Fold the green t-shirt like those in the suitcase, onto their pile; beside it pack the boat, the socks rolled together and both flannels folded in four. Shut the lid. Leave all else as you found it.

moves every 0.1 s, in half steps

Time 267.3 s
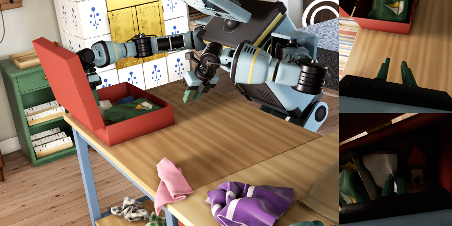C523 R394689746513593467451535580008e447645812 L494657654459581543585518549029e589633613

R498502504504502502500
hold
hold
hold
R502498496500500500510
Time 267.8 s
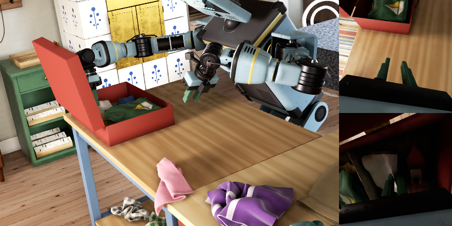C523 R394689747513594468452534581008e447645812 L494657654459581543585518549029e589633613

R504496492500500500520
R506496490
R504496492
R502496494
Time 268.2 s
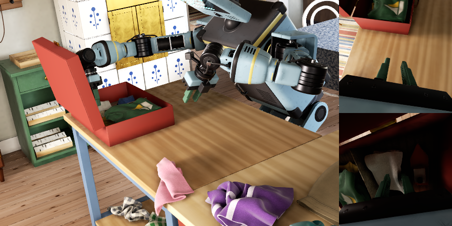C523 R395689745513594468452534581028e447645812 L494657654459581543585518549029e589633613

hold
R500490502
R498482506
R498478508
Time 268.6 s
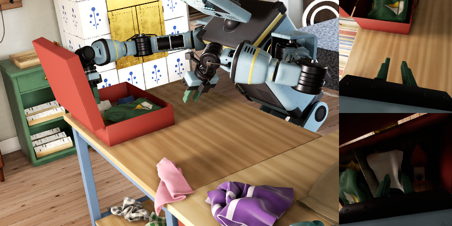C523 R395686745513594468452534581028e447644812 L494657654459581543585518549029e589633613

R498480508
R496480508
R496478508
R498478508
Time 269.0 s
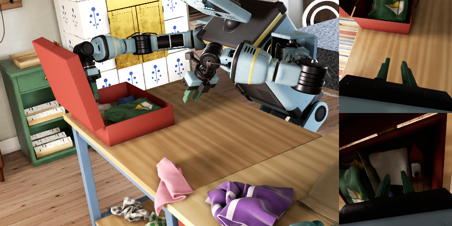C523 R394682747513594468452534581028e447642812 L494657654459581543585518549029e589633613

R498476506502500500500
R506468496508500504500
R516458484516500510500
R520452480520500512500e500458482
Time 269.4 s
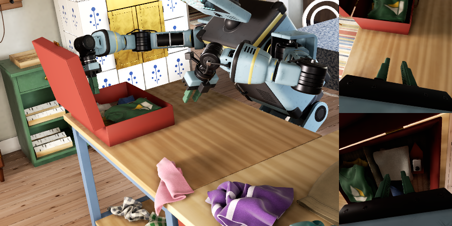C523 R396674745508597475451526583028e447638811 L494657654459581543585518549029e589633613

R518450480520502512503
R518450480520502512500
R518454480520500510500
R512472488512500506500
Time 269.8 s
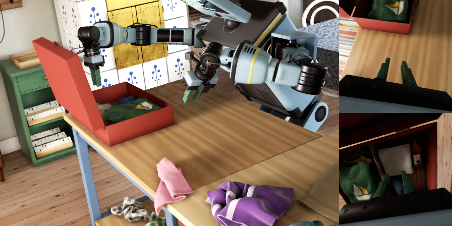C523 R400663741500599489450510586031e447629805 L494657654459581543585518549029e589633613

R504490496
hold
R500500500500500500500
hold
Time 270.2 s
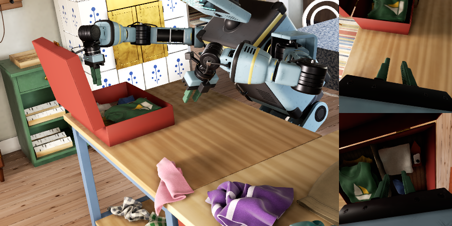C523 R400663741500599490450509586031e447629804 L494657654459581543585518549029e589633613

hold
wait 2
B499504500
B497509500
B495516500
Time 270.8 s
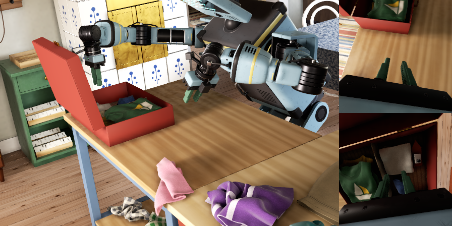C523 R401663740500599489450509586031e449629803 L494657654459581542586518549029e590633611

R502498498 B493522500
B491527499
B490531499
B489533499
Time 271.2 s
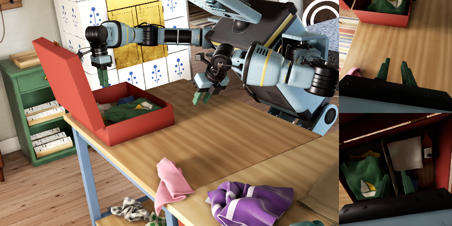C523 R410663733500599489450509586031e457629795 L503657646459581543586518549029e598633604

B489534500
B489534500
B489533500
B490530499
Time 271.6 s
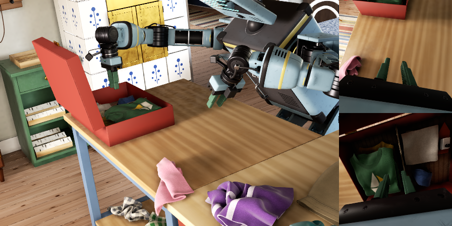C523 R421663722500599490450509586031e469629785 L515657635459581543586518549029e610633593

B492527499
B493522500
B495516500
B497509500
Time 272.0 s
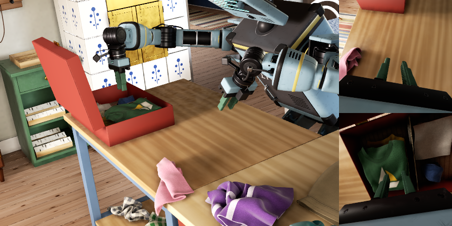C523 R428663716500599490450509586031e477629778 L522657628459581543586518549029e617633586

hold
hold
hold
hold
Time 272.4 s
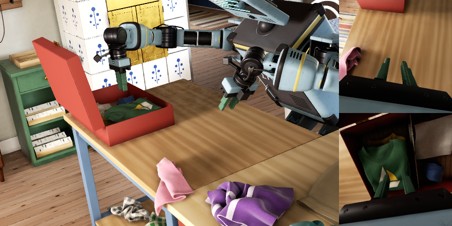C523 R429663715500599490450509586031e477629778 L523657628459581543586518548029e618633586

hold
R524496490492488506500 L486506484498488498500
R546494482482478512503 L472512468496474494503
R556492480478474514500 L468514464496470492500
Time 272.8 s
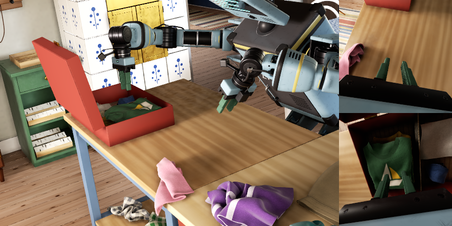C523 R434662713496599483443512581033e477630784 L520658624457582538581517556032e616633586

R558492480478472512500 L468514464496470492500
R558492478480472512500 L468514460496470492500
R558492478478474512500 L468514462496470494500
R558490476478474512500 L468514462494470494500
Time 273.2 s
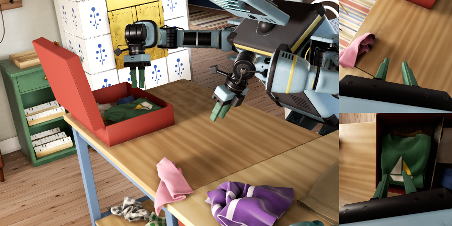C523 R447660708491594467427517566034e478634794 L513661616455585526568514572032e612632586

R558492478478472512503e506510534 L470514462494470492503e472486504
R558492478478472514500 L470514462496470492500e472484506
R558492478478474514503 L470514462496470494500
R558490478480472512500 L470514462496470494500
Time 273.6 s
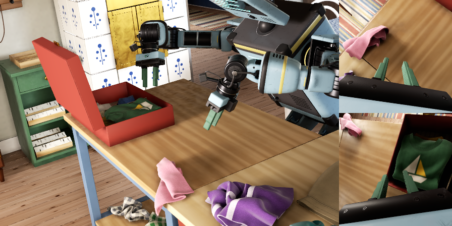C523 R459658703490586450413517547039e480637802 L506664608455588513551513585035e606630588

R560488478480472512500 L470514462494470492500
R560490478478474512500 L470514464494470492500
R560490478478474512503 L470512464496470494503
R560490480478472512500 L472514462496470494500
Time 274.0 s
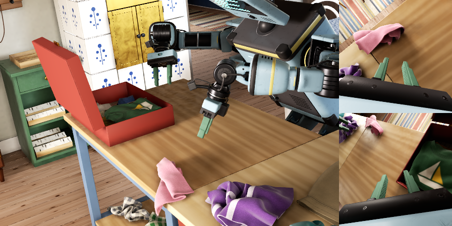C523 R472656698494576436404514526042e481640806 L499667600459591501531513594037e598629590

R560488478478472514500 L472514462494470492500
R560490478478472514500 L470514464494470492500
R560490480480472512503e504508512 L470512464496470492500e458488520
R562488480480474512500 L472514464496470492500
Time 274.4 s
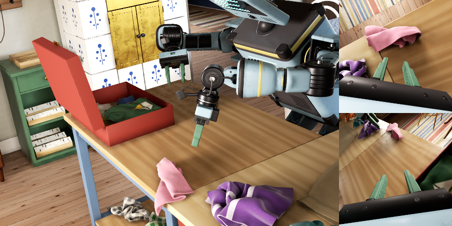C523 R485653694501565424400506504045e482643808 L493670592466593489510515598038e589628593

R558490482480476512500 L474510466496472494500
R536496488486484508500 L484508480496484496500
R512496496 L496502492498494500500
hold
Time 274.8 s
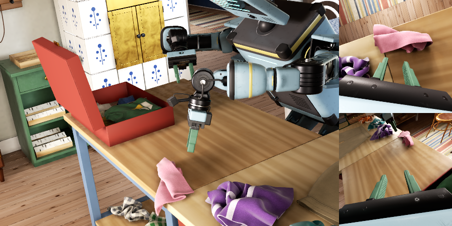C523 R493652691506557418400500492045e482645809 L489672588470594483498517598038e583627596

L500500500
L498502500498502500503
L498506498492512502503
L498510494484524506500
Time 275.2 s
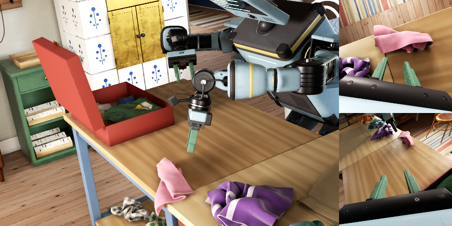C523 R493652691506557418400500492045e482645809 L489672588469593482501520598041e584628596

L498512492480528508500
L498512492478530510500
L498512494478530510500
L496512494480528508500
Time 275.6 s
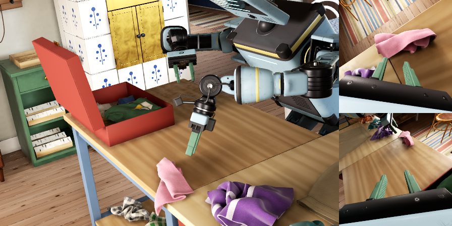C523 R494652691507557418400500492045e482645809 L489675586458587475520536591041e589630593

L496512494480528508500
L496512494480528510500e524504490
L498512494480528510500
L498512494480530508500
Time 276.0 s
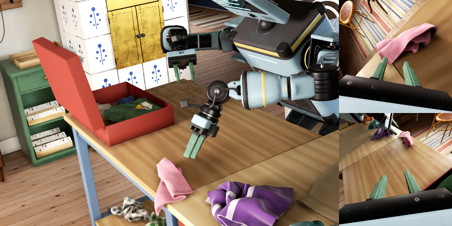C523 R494651691506557418400500492045e483644809 L488677585447580472535551579041e594631591

L498514496480530508500
L496510496478528510503
L498512496478528508500
R500500500 L498512496480528508500
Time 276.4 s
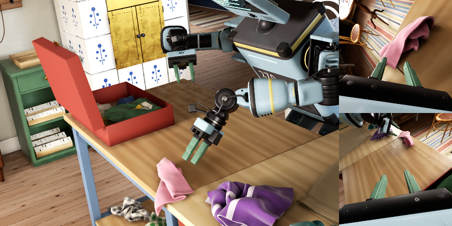C523 R494652691507557418400500492045e483644809 L487680584436572473547565560044e599635589

L496510496480528510500
L498512496480528510500
L496512496480530508500
L496512496480528508500
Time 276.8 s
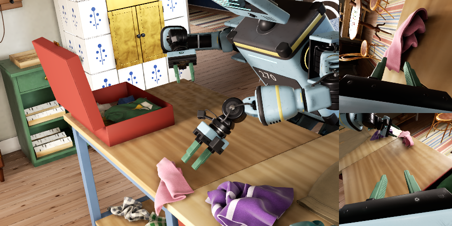C523 R494652691506557418400500492045e483644809 L487682583426563477553576539044e604638587

L494518496488516506500
L494522496
L490520494500500500500
L490522494
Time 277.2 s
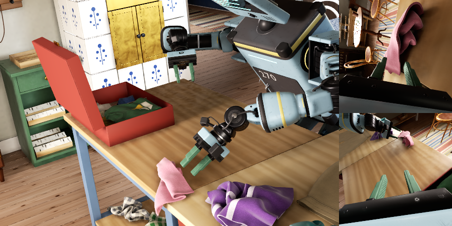C523 R494652691506557418400500492045e483644809 L485686582423560479553579531044e604640587

L490524496
L492522494
L496512496
L498504498
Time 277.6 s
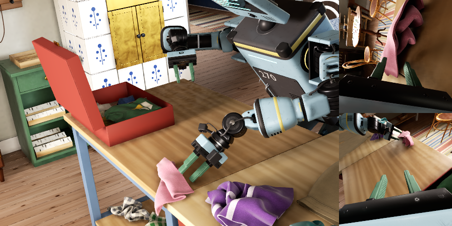C523 R493652691506557418400500492045e483644809 L483691581423560480553579531044e602642588

hold
hold
L496500498
L492502494
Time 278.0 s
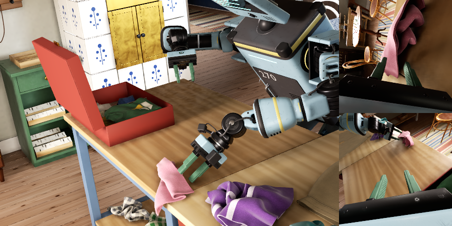C523 R494652691506557418400500492045e483644809 L483691580423560479553579531044e601642588

L490502492
L490502492
L490500492
L492502490
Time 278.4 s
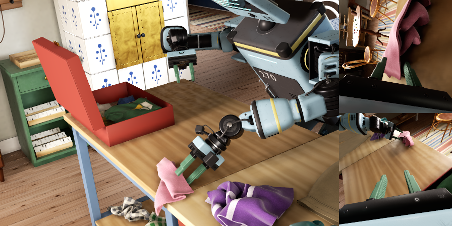C523 R494652691506557418400500492045e483644809 L480691579423560479553579531044e599642589

L494502490
L494500490
L496500490
L498500490
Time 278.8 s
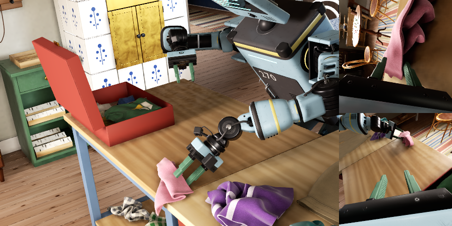C523 R494652691506557418400500492045e483644809 L479691576423560479553579531044e598642589

L500500488
L500500488
L502500488
L504500488
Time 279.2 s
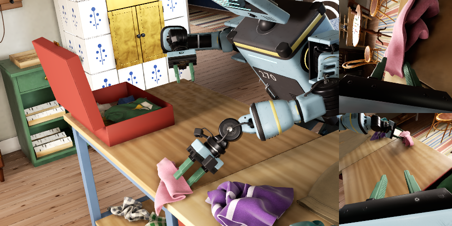C523 R494652691506557418400500492045e483644809 L480691574423560479553579531044e598642589

L508498486
L508498486
L508500486
L506500488
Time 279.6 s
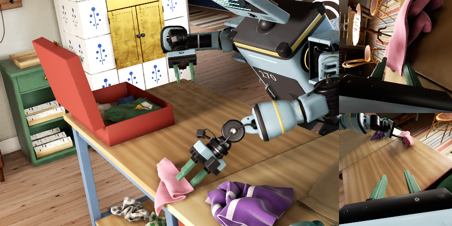C523 R494652691506557418400500492045e483644809 L481691571423560479553579531044e599642589

L504500492
hold
hold
hold
L498502500500502500460
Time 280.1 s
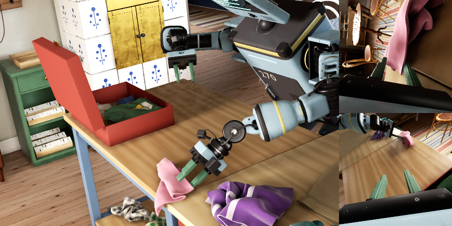C523 R494652691506557418400500492045e483644809 L482691570423560479553579531044e600642589

L496504498500502500460
L496504498500500500460
hold
hold
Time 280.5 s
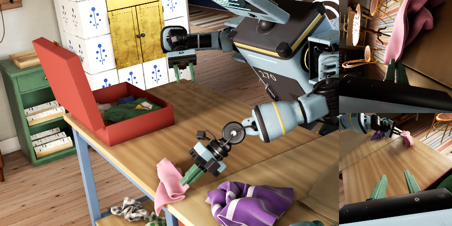C523 R493652691506557418400500492045e483644809 L481692570423560480553579531003e599642589

hold
L500492500502500498500
L500484502502500496500
L500478504502502496500
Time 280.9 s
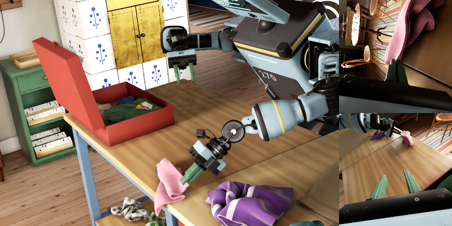C523 R494652691506557418400500492045e483644809 L481690570423561480554578531003e599641589

L502478506504502496500
L504474506504500494500
L504470508506500494500e498478500
L506466512506502492500e500476500
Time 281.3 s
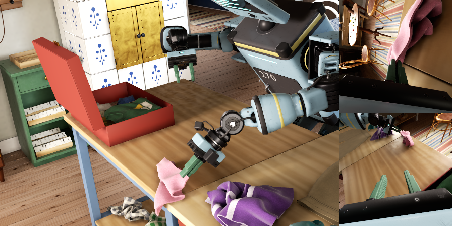C523 R494652691506557418400500492045e482644809 L482684571426565483557575533003e599638589

L508462516506502490500e500474502
L508458518508502490500
L508454520508502490500
L512454522508502488500
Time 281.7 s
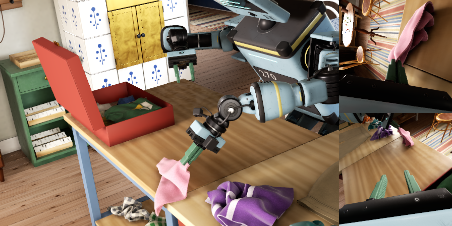C523 R494652691506557418400500492045e483644809 L484675575430571487563569536003e599632589

L512446526510500488500
L514438534510502486500
L516430542512502484500
L520422550512502482500e488452512
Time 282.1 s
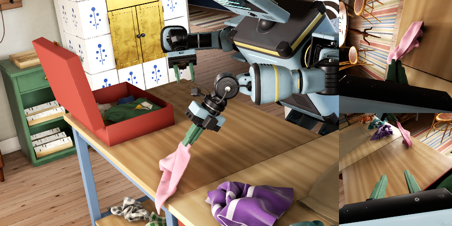C523 R494652691506557418400500492045e483644809 L486664581436577492569561539003e598626590

L522422556514502480500e486448516
L518434552512502484500
L514448542510500488500
L514458536508500488500
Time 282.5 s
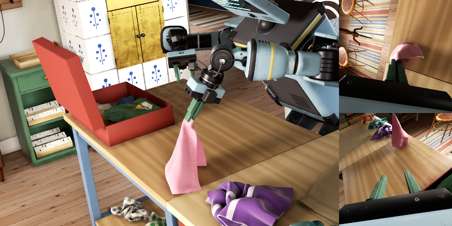C523 R494652691507557418400500492045e483644809 L491648593447585501576547544002e596617593

L514456538508500488500
L518446550508500486500
L523436564510500484500e488460520
L527438568510500484500e488456522
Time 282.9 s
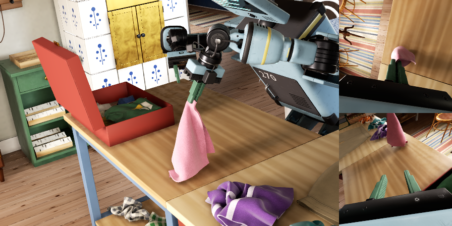C523 R493652691506557418400500492045e483644809 L494638602454589505580538546002e593611596

L525444566510500484500
L525450564510500486500e482480516
L526454562508500486500e482486514
L526460560506502488500e486480516
